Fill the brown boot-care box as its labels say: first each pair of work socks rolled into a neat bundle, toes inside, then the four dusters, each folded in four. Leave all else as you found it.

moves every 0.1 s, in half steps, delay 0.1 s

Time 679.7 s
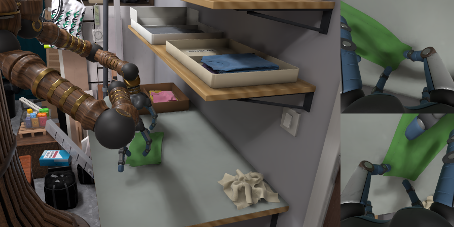C524 R469675543524597499592476470054t500463679i646500658m500537679r354500658e464595441 L473675603523597492408524530054t500537678i644500659m500463679r354500658e397604693

R494528499e497510504 L494526501
R498516500 L496516499
hold
hold
Rt500499501 L500498502t500500501
L499498508
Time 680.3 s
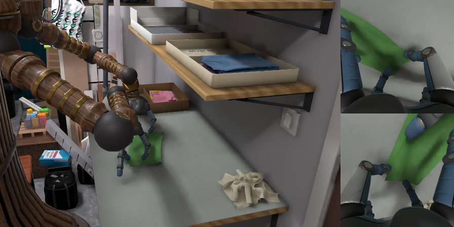C524 R468679543524597499592477470053t500464678i646500658m500537679r354500658e464597442 L472679603523597492408524530054t500537678i644500659m500463679r354500658e394607693

L498500512
L498500514
Rt500498501 L498498516
L497498518
L497498520t500501500
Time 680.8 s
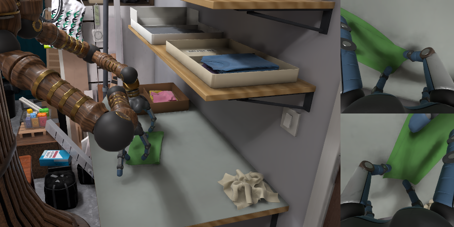C524 R468679543524597499592477470053t500464679i646500658m500537679r354500658e464597442 L472679607523597492408524530053t500536679i644500659m500463679r354500658e392606695

L498500512
hold
Rt500497501
L500498500
Lt500501500
R498502498
hold
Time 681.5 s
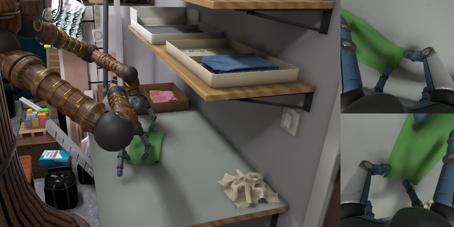C524 R468679543524597499592477470053t500464679i646500658m500537679r354500658e464597442 L472679610523597492408524530054t500537679i644500659m500463679r354500658e390606696

L500500498
Rt500497502
hold
Rt500496502
R500502498
R503490496 L500490498
R507468493500498498500 L502478498
R513454482500496498500t500499500 L503468496502506502500
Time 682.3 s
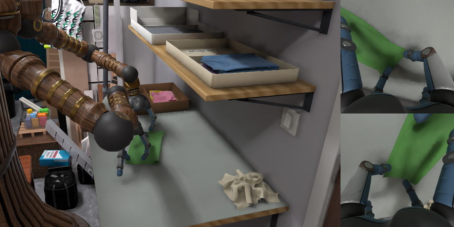C524 R468679543524597499592477470055t500462680i646500658m500537679r354500658e464596441 L472679609523597492408524530054t500537679i644500659m500463679r354500658e391605696

R518452464502494500500t500502499e494456457 L501464494503514505500e534464501
R526460445502490500500t500503499e483448437 L504464488505522507500
R534470432502488500500t500502499e469452423 L504466484505524509500
R539478427502490498500e461456423 L505472482505524509500
R541484427503490496500e455460424 L505480482505520507500
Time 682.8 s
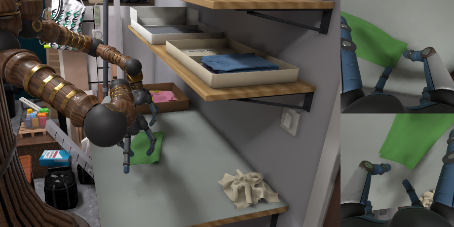C524 R475668532524597502594477476054t500463679i646500658m500537679r354500658e460585427 L473670607517598492412519544054t500537679i644500659m500463679r354500658e399596696

R543490430503490494500e452464430 L502486486503514505500
R545492430503490494500e451466436
R547494432503490494500e452468442
R548494434503492494500e455472451 L498500502500500500500
R546494438503492494500e458474457
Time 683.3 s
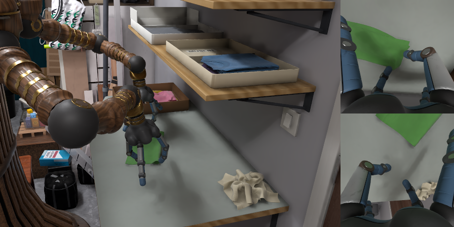C524 R488665512528596508595473485054t500463679i646500658m500537679r354500658e446575407 L474667605513599493417514554054t500537679i644500659m500463679r354500658e405592694

R545496442503492494500e465474466
R543498446503492496500
R540498449503494496500
R530498464503496496500
R513496484500498498500
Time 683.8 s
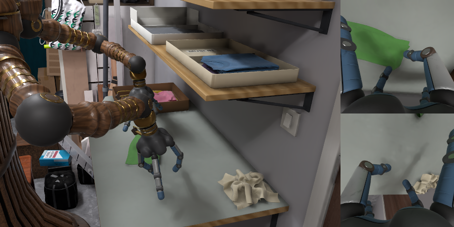C524 R501664496531594512595470492054t500463679i646500658m500537679r354500658e435568397 L474667605512599493417514554054t500537679i644500659m500463679r354500658e405592694

hold
R497498504
hold
hold
hold
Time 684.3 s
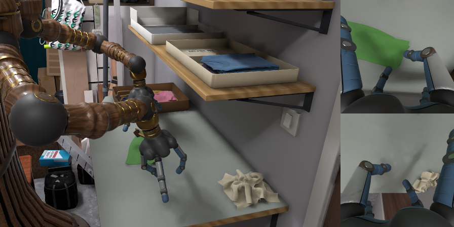C524 R503664494532594513595469493054t500463679i646500658m500537679r354500658e434567397 L474667605512599493417514554054t500537679i644500659m500463679r354500658e405592694

R496498501
hold
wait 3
L500498498502504500500e505506495
L503498490502512500500e512512488
L509500481502518500500e519516481
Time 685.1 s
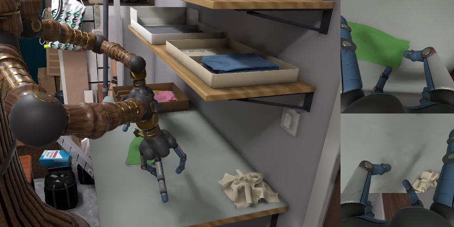C524 R503664494532594513595469493054t500463679i646500658m500537679r354500658e434567397 L474667604512599494418514555054t500537679i644500659m500463679r354500658e405593694

L512500474504526499500e524520473
L515500468506532499500e527526466
L516500462506536499500e533530458
L514502458506540501500e533534452
L513502455508544501500e532536448
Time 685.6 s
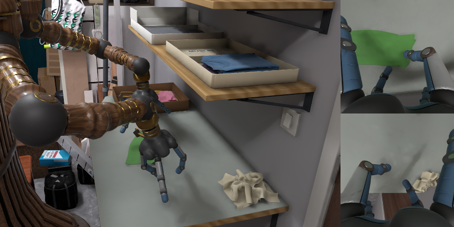C524 R503664494532594513595469493054t500463679i646500658m500537679r354500658e434568397 L478667596511599495435511576054t500537679i644500659m500463679r354500658e412599686

L509504453508546501500e530536446
L505506454506544503500e528536446
L503506456505542505500e526534447
L500508458505542505500e524532449
L498508461504538503500e517530452
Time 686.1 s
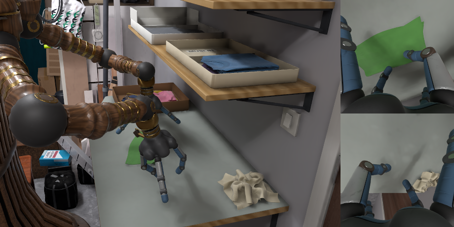C524 R503664494532594513595469493054t500463679i646500658m500537679r354500658e434568397 L481669584505600497473504596054t500537679i644500659m500463679r354500658e420608672

L495506467504532503500e512526457
L494506475503526505500e512520463
L495504481502520502500e508514473
L496504489500512502500e505510482
L496500497500506500500e503504490
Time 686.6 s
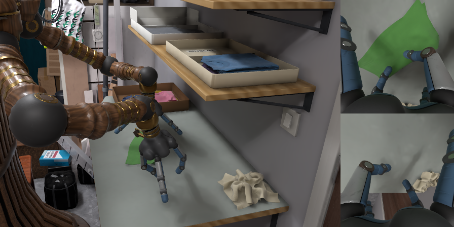C524 R503664494532594513595469493054t500463679i646500658m500537679r354500658e434567397 L480671575500600500503500600054t500537679i644500659m500463679r354500658e423615661

hold
hold
hold
L496508501500498500500
L496518501
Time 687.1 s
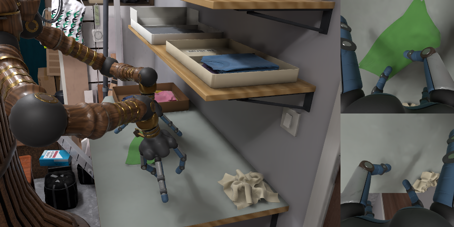C524 R503664494532594513595469493054t500463679i646500658m500537679r354500658e434567397 L480671574500600500506500600054t500537679i644500659m500463679r354500658e423615660

L494524501
L493526503500498500500
L493526503
L496526501
L496524501
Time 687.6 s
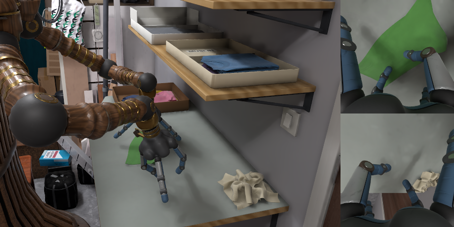C524 R503664494532594513595469493054t500463679i646500658m500537679r354500658e434567397 L479678574500600500504500600054t500537679i644500659m500463679r354500658e421619660

L496520501
L498510502
Lt500499500
hold
Lm501500500
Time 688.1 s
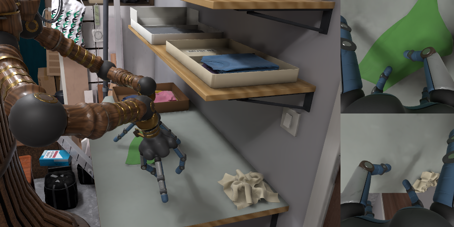C524 R503664494532594513595469493054t500463679i646500658m500537679r354500658e434567397 L479681574500600500504500600054t500537679i644500659m500463679r354500658e419620660

Lt500498500i502500498m500503500
Lt500495500m500505500
hold
Lt500495500i502500498m500505500
Lt500495500m500505500
Lt500495500m500505500
Lt500495500m500505500
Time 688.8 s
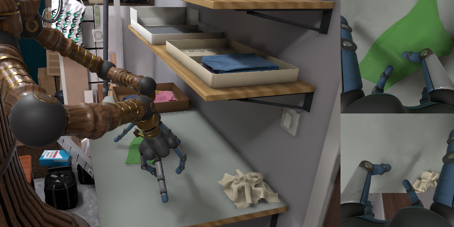C524 R503664494532594513595469493054t500463679i646500658m500537679r354500658e434568397 L479681574500600500504500600044t500531679i643500660m500468679r354500658e419620660

Lt500495500m500506500
Lt500495500m500506500
Lt500495500m500506500
Lt500495500m500506500
Lt500495500m500506500
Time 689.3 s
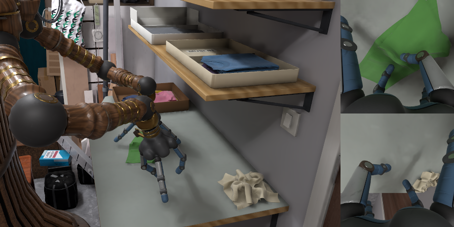C524 R503664494532594513595469493054t500463679i646500658m500537679r354500658e434568397 L479681574500600500504500600031t500524679i643500660m500474679r354500658e419620660

Lt500495500m500506500
Lt500495500m500506500
Lt500494500m500506500
Lt500494500m500506500
Lt500494499m500506499
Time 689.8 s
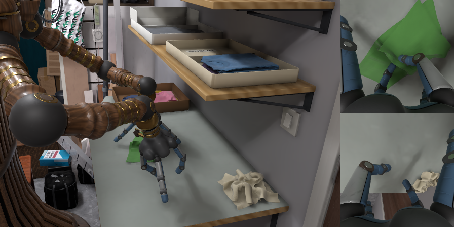C524 R503664494532594513595469493054t500463679i646500658m500537679r354500658e434568397 L479681574500600500504500600016t500517679i643500660m500481680r354500658e419620660

Lt500494499m500507499
Lt500494499m500501499
Lt500495500
Lt500494497i502500498m500509495r501500501
Lt500485490i499500501m500526485r505500504
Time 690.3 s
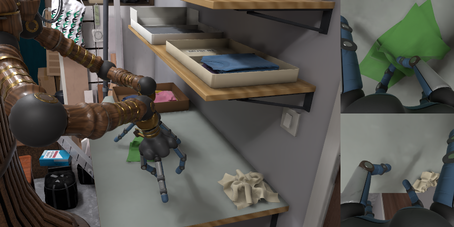C524 R503664494532594513595469493054t500463679i646500658m500537679r354500658e434568397 L479681575500600500504500600005t500510679i643500660m500485679r354500658e419620660

Lt500476481i495500504m500538472r507500506
Lt500474480i492500506m500538470r508500506
Li491500507r508500506
L496502499i492500506r508500506
Li492500505r508500505
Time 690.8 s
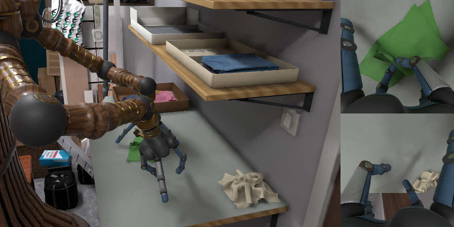C524 R503664494532594513595469493054t500463679i646500658m500537679r354500658e434568397 L479682575500600501504499600000t500509678i636500666m500490677r363500665e419620660

Li496500503r508500505
Li497500502r508500505
Li496500502r508500505
Li499500501r509500505
L496500499i499500501
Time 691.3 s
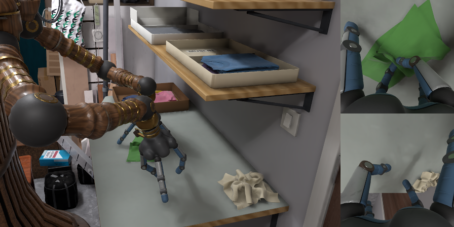C524 R503664494532594513595469493054t500463679i646500658m500537679r354500658e434567397 L479682575500600501504499600000t500509678i628500672m500490677r374500672e419620660

L496484499498500498500i497500501r505500502
L496466499501502494500i499500500r504500502
L496456499501504492500i502500499r504500501
L494456499501504490500
L492456499504504486500
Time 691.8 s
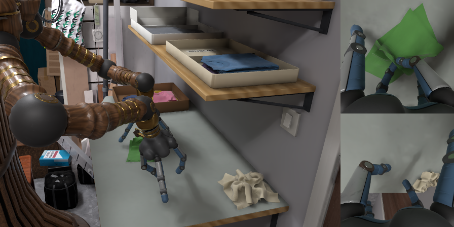C524 R503664494532594513595469493054t500463679i646500658m500537679r354500658e434567397 L479676574504600501505499600000t500509678i622500675m500490677r383500677e420619661

L489456494505506482500e511478510
L487454494505508482500e512474512
L486452496505508482500e519458519
L486446500504508484500e527440522
L487442504506510485500e524446518
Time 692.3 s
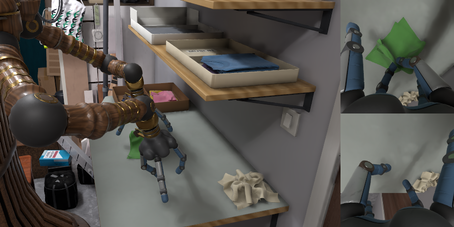C524 R503664494532594513595469493054t500463679i646500658m500537679r354500658e434568397 L477663573520598504511494599000t500509678i627500672m500490677r385500677e423611665

L490454511506510485500e510466516
L492472513506510487500
L492486511
hold
L498498502500500500500
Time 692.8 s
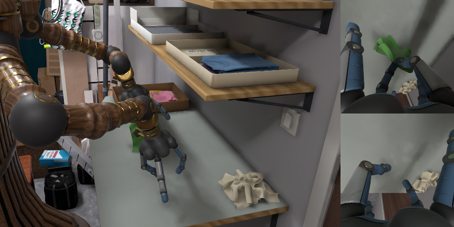C524 R503664494532594513595469493054t500463679i646500658m500537679r354500658e434568397 L475653575532594507518487598000t500509678i627500672m500490677r385500677e425602670

hold
hold
hold
hold
hold
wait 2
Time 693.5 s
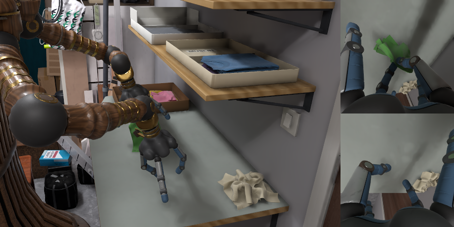C524 R503664494532594513595469493054t500463679i646500658m500537679r354500658e434568397 L475653575532594507518487598000t500509678i627500672m500490677r385500677e425602670

hold
L502502527503504496500
L504504551503506494500
L506504566503508496500
L510506570502508498500
L513512565495504503500
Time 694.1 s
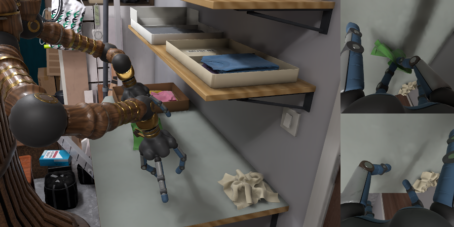C524 R503664494532594513595469493054t500463679i646500658m500537679r354500658e434568397 L477654586535593507522484596000t500509678i627500672m500490677r385500677e420600677

L511518560493502509500
L513522559490502513500
L515526559490502513500
L515528559490504513500
L515526559490504513500e468496524
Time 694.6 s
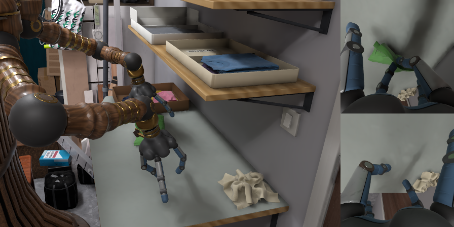C524 R503664494532594513595469493054t500463679i646500658m500537679r354500658e434568396 L481660603526597499526494596000t500509678i627500672m500490677r385500677e406600689

L517524559490502513500e473496520
L519524560490502513500e478498515
L520524556488504512500
L520522556488504514500
L520518554488504514500
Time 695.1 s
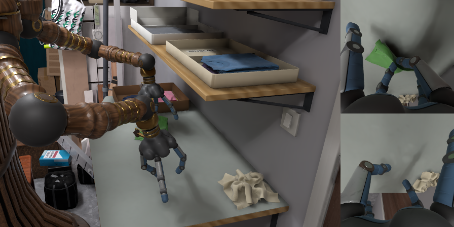C524 R503664494532594513595469493054t500463679i646500658m500537679r354500658e434567396 L486668618512598488530508595000t500509678i627500672m500490677r385500677e398600695

L522514554490504513500
L523512552490502511500
L523510548493498509500
L525506546493496507500
L528504545493494505500
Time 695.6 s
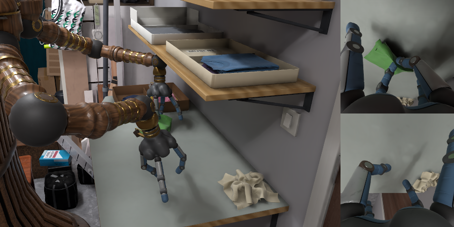C524 R503664494532594513595469493054t500463679i646500658m500537679r354500658e434568396 L493672632501598478529521593000t500509678i627500672m500490677r385500677e398600695

L526504542495494505500
L524502542495494505500
L520500539495492505500e519490495
L519498537495490503500e517490496
L517496535498486502500e513494496
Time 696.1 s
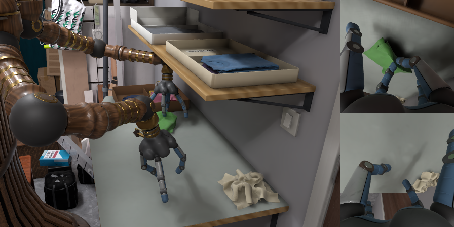C524 R503664494532594513595469493054t500463679i646500658m500537679r354500658e434568396 L500673644496596472522528594000t500509678i627500672m500490677r385500677e402599693

L515494533498484502500
L515494533497482504500
L514494530497484504500
L508496517
L499498506
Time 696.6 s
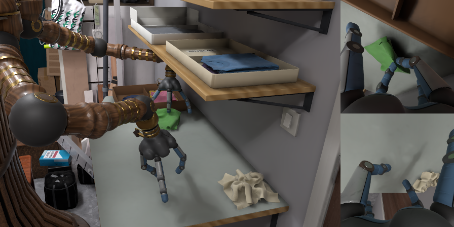C524 R503664494532594513595469493054t500463679i646500658m500537679r354500658e434568396 L505672652498595469507531595000t500509678i627500672m500490677r385500677e403597693

hold
hold
L498498500500498500500i506500496r490500494
Lr488500493
Li506500496r488500493
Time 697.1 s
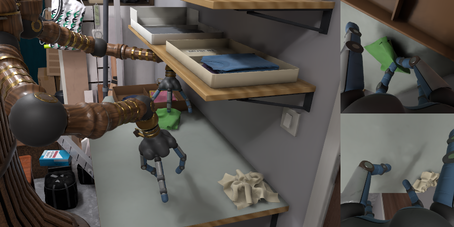C524 R503664494532594513595469493054t500463679i646500658m500537679r354500658e434568396 L505671652498595469506531595000t500509678i629500671m500490677r381500674e403597693

Li506500496r488500492
Li506500495r488500492
Li506500495r489500492
Li506500495
hold
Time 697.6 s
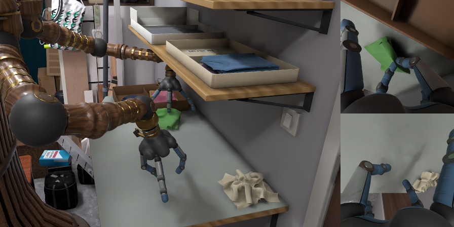C524 R503664494532594513595469493054t500463679i646500658m500537679r354500658e434568396 L505672652498595469506531595000t500509678i634500667m500490677r363500663e403597693

hold
Li506500495e505508493
Le505526482
Li506500495e502540476
Li506500495e502546472
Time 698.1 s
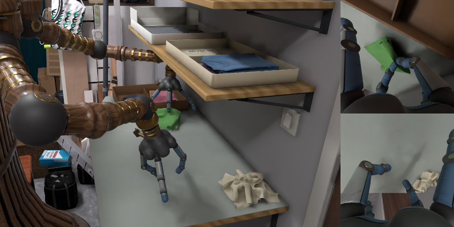C524 R503664494532594513595469493054t500463679i646500658m500537679r354500658e434567396 L505671652498595469506531595000t500509678i637500665m500490677r361500661e403600692

Le504544470
Li506500495e506540471
Li506500495e506536471
hold
Li505500495
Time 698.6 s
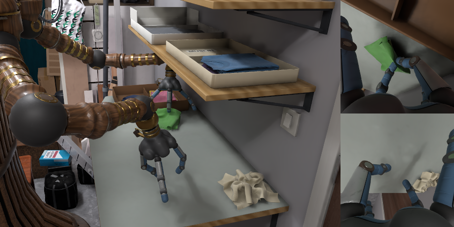C524 R503664494532594513595469493054t500463679i646500658m500537679r354500658e434568396 L505672652498595469506531595000t500509678i644500660m500490677r361500661e402612685

Li505500495
Li505500495
hold
Li505500495
L501490508498496500500i505500495
L503480519496490499500i505500495
L506474525494486499500i505500495
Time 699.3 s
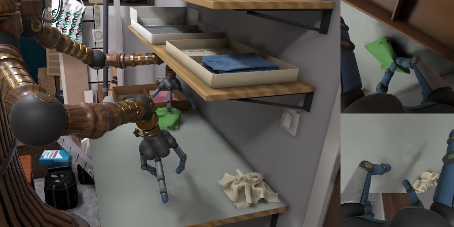C524 R503664494532594513595469493054t500463679i646500658m500537679r354500658e434568396 L505670654499595468504532595000t500509678i648500656m500490677r361500661e402612684

L506472527492486499500i505500495
L505474531492486501500
L505478535494486501500
L507480535494486499500
L506480539492486497500
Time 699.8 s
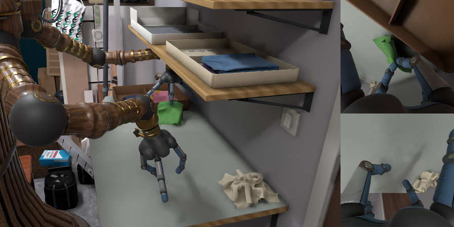C524 R503664494532594513595469493054t500463679i646500658m500537679r354500658e434568396 L508664662503593462491538592000t500509678i653500651m500490677r361500661e401610686

L505482545492488497500
L503486549494488499500
L499490550496488499500
L494494552498490500500
L490498553498492500500
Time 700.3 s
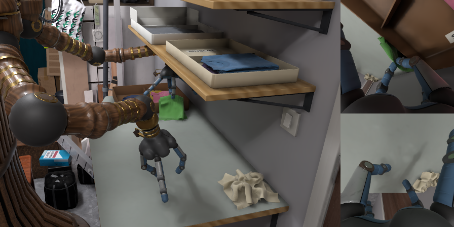C524 R503664494532594513595469493054t500463679i646500658m500537679r354500658e434568396 L509660675509590458481543588000t500509678i653500651m500489677r361500661e400608689

L490500555500494498500
L487500557500494498500
L488500555500494500500e500480512
L486502554502494500500
L484500554
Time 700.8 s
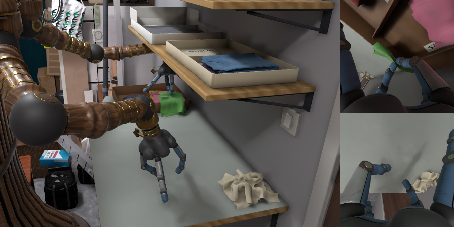C524 R503664494532594513595469493054t500463679i646500658m500537679r354500658e434568396 L507661691512590457476544586000t500509678i653500651m500489677r361500661e398605692

L484500550502500500500
L483500548
L483502544502500500500
L483502544
L484500542504500501500
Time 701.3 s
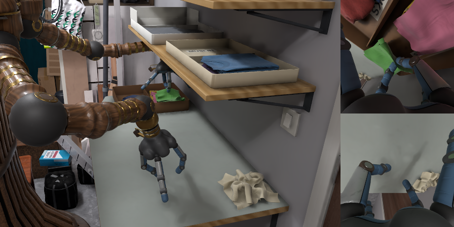C524 R503664494532594513595469493054t500463679i646500658m500537679r354500658e434568396 L503661705512590458475543587000t500509678i653500651m500489677r361500661e397602694

L484500540
L484502536504500501500
L487502534506500503500
L489502535508498503500
L489504533508498501500e509482505
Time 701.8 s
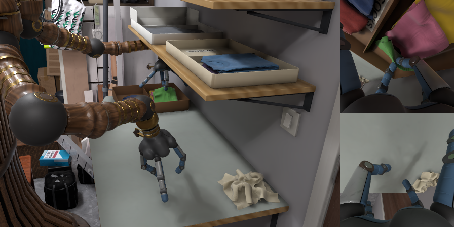C524 R503664494532594513595469493054t500463679i646500658m500537679r354500658e434568396 L499662716511592462475540588000t500509678i653500651m500489677r361500661e398598696

L490502523
hold
L496498499
hold
hold
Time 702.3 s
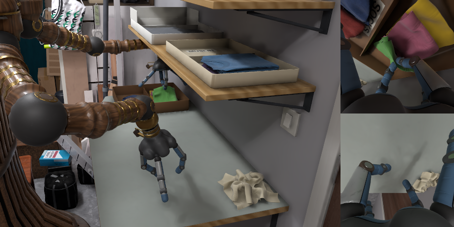C524 R503664494532594513595469493054t500463679i646500658m500537679r354500658e434568396 L498663720511593464474537589000t500509678i653500651m500490677r361500661e397596697

hold
hold
L499496496
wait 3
L498500500
L495504503504500503500
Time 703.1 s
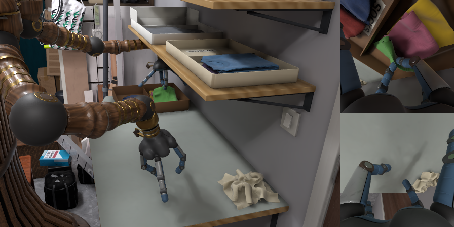C524 R503664494532594513595469493054t500463679i646500658m500537679r354500658e434568396 L498663720511593464474537589000t500509678i653500651m500490677r361500661e397597697

L495510507510500503500
L494514511512502502500
L494516513514502504500
L494514511514500504500
L495510507510498501500
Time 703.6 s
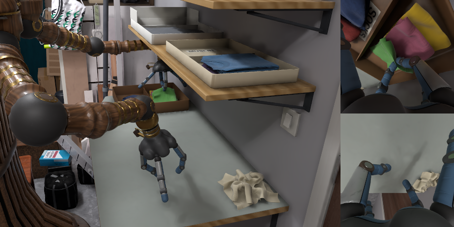C524 R503664494532594513595469493054t500463679i646500658m500537679r354500658e434568396 L497667723508596472474529592000t500509678i653500651m500490677r361500661e397597697

L495506505506500501500
hold
hold
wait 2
Lt500511501m500493501
hold
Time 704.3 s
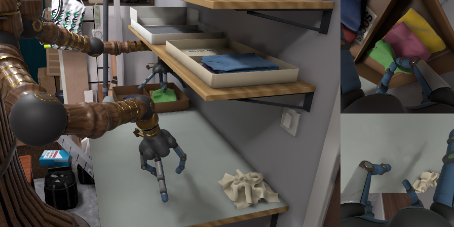C524 R503664494532594513595469493054t500463679i646500658m500537679r354500658e434568396 L497669724507597477474524593000t500509678i653500651m500490677r361500661e397597697

Lm500493501
Lm500493500
Lm500493500
Lm500493500
Lm500493500
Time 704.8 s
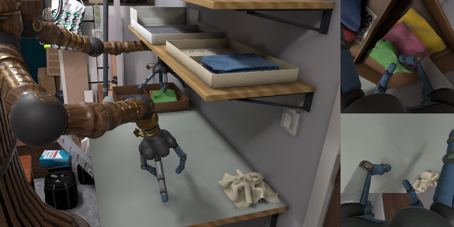C524 R503664494532594513595469493054t500463679i646500658m500537679r354500658e434568396 L497669724507597477474524593018t500520679i653500651m500482677r361500661e397597697

Lm500493500
Lm500493500
Lm500491501
Lm500490501
Lm500490501
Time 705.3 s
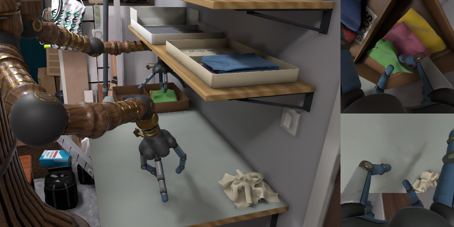C524 R503664494532594513595469493054t500463679i646500658m500537679r354500658e434568396 L497669724507597477474524593029t500520679i653500651m500472677r361500661e397597697

L498498500m500492501
L494498511
L492496523
L492492525
L491490521
